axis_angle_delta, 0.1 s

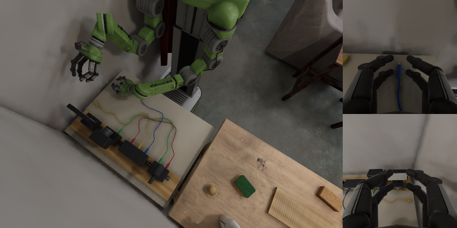R 607 -198 344, 86 0 -50, 0 -100 0, 27, tips 18 -21 146, 18 21 146, -18 21 147, -18 -21 147. L 452 -218 48, 0 -86 -51, -100 0 0, 27, tips 18 21 146, 18 -21 147, -18 -21 147, -18 21 146. Base. Camera 746 356 1007, -31 -17 -93, -56 83 4

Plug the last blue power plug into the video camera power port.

right position: 0.0 0.0 0.0; gripper: 2.6; middle: 0.0 0.0 0.0; ring: 0.0 -0.1 0.0
left position: 0.1 0.0 -0.1; gripper: 2.4; thumb: 0.0 -0.2 0.0; index: 0.0 0.3 0.0; middle: 0.0 0.3 0.0; ring: 0.0 -0.2 0.0
base: 0.0 0.0 0.0
